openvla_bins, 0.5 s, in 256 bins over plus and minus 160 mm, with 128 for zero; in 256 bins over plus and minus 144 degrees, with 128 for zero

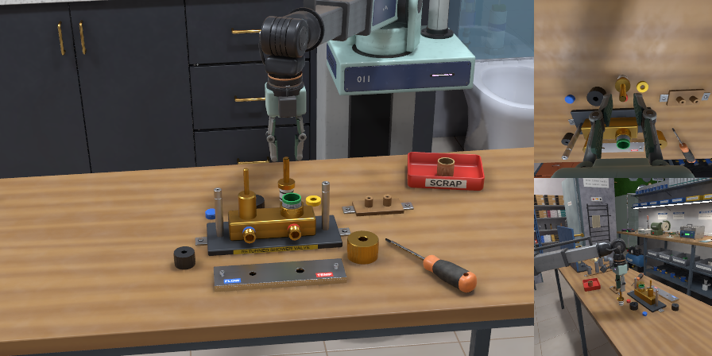R 37 -51 1601, 2 89 46, 100 -6 6, 34. Base. Camera 798, -2 -89 -46

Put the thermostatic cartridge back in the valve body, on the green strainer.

129 148 139 128 128 128 90 128 128 128
